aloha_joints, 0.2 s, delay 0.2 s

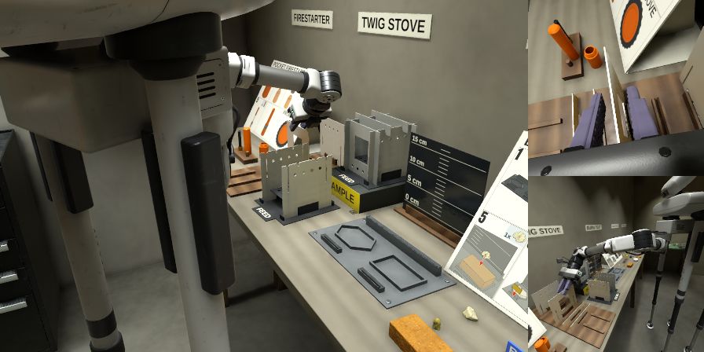R joints -55 106 106 90 123 83 -104, 863 268 146, 33 68 -65, 90 -44 0, 26. Torso joints 648. Base. Camera -136 -484 520, 68 62 -39, 65 -75 -4
[-0.953, 1.844, 1.848, 1.562, 2.149, 1.455, -1.815, 0.24, 0.648, 0.000, 0.000, 0.000]

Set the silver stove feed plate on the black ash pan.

[-0.950, 1.825, 1.863, 1.549, 2.166, 1.439, -1.819, 0.24, 0.648, 0.000, 0.000, 0.000]
